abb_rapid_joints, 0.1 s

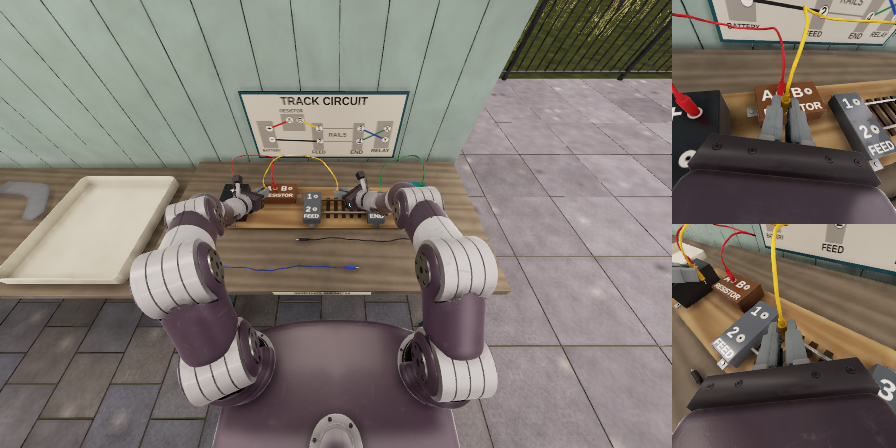R joints -5 45 48 50 117 42 35, 659 -8 106, 64 64 -43, 71 -70 0, 12. L joints 22 37 62 45 118 42 35, 659 290 111, 86 -29 -42, -32 -95 -1, 12. Torso joints 732. Base. Camera 18 2 779, 59 0 -81, 1 -100 0
T_ROB_R: MoveAbsJ [-4.6,45.4,48.3,50.4,117.5,41.7,35.0], vmax, fine, tool0;
T_ROB_R: g_MoveTo 11.5;
T_ROB_L: MoveAbsJ [22.0,36.9,61.5,45.1,117.5,41.6,34.8], vmax, fine, tool0;
T_ROB_L: g_MoveTo 11.5;
Set_torso [732.4];
Set_base [0.0,0.0,0.0];

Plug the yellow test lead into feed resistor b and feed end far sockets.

T_ROB_R: MoveAbsJ [-4.6,45.4,48.4,50.3,117.6,41.7,34.9], vmax, fine, tool0;
T_ROB_R: g_MoveTo 0.1;
T_ROB_L: MoveAbsJ [21.9,37.1,61.6,45.0,117.7,41.8,34.6], vmax, fine, tool0;
T_ROB_L: g_MoveTo 0.2;
